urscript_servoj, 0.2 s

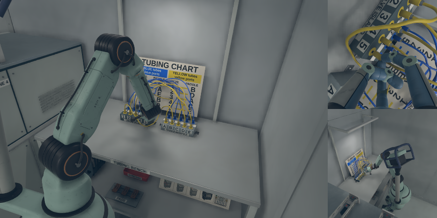R joints 21 26 121 116 44 -144, 548 -58 79, 74 36 -57, 56 12 82, 15, tips 0 28 101, 8 1 142, -9 3 143. Torso joints 253. Base. Camera -447 -423 712, 84 22 -49, 28 -96 4
servoj([0.3604, 0.4600, 2.1163, 2.0267, 0.7659, -2.5160])
rq_move(229)
set_thumb([0.000, 0.028, 0.101])
set_index([0.008, 0.001, 0.142])
set_middle([-0.009, 0.003, 0.143])
set_torso([0.253])
set_base([0.000, 0.000, 0.0000])

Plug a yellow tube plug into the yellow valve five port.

servoj([0.3599, 0.4811, 2.1147, 2.0429, 0.7706, -2.5380])
rq_move(254)
set_thumb([0.000, 0.028, 0.102])
set_index([-0.006, -0.002, 0.134])
set_middle([0.004, 0.000, 0.136])
set_base([0.000, 0.000, -0.0001])
